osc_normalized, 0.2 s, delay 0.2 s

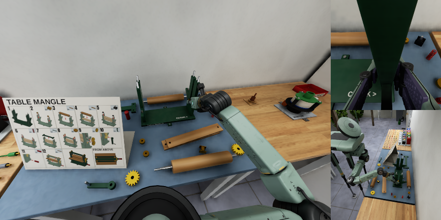R 714 -256 103, 80 0 -61, -1 -100 -1, 25. Base. Camera 238 -15 515, 72 -13 -68, -18 -98 0

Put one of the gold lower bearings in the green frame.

[0.000, 0.000, 0.000, 0.000, 0.000, 0.000, 0.30, 0.000, 0.000, 0.000]
